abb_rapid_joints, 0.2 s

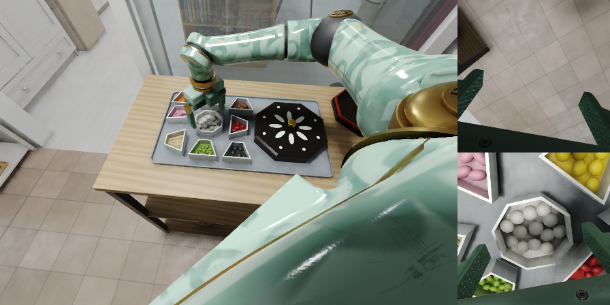R joints 81 48 -88 90 -130 94 15, 521 -282 63, -1 0 -100, 1 -100 0, 106. L joints 16 85 -20 130 107 -99 72, 342 384 121, 0 0 -100, 0 100 0, 110. Torso joints 288. Base. Camera 138 -45 549, 40 -34 -85, -65 -76 0
T_ROB_R: MoveAbsJ [81.1,48.0,-88.4,90.1,-130.1,93.7,14.8], vmax, fine, tool0;
T_ROB_R: g_MoveTo 106.0;
T_ROB_L: MoveAbsJ [15.7,84.8,-20.4,129.5,107.5,-99.4,72.1], vmax, fine, tool0;
T_ROB_L: g_MoveTo 110.0;
Set_torso [288.2];
Set_base [0.0,0.0,0.0];

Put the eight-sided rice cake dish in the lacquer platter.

T_ROB_R: MoveAbsJ [80.1,47.8,-88.4,90.0,-130.4,92.7,15.3], vmax, fine, tool0;
T_ROB_L: MoveAbsJ [15.7,84.7,-20.4,129.5,107.5,-99.4,72.1], vmax, fine, tool0;
Set_base [0.0,-0.1,0.0];
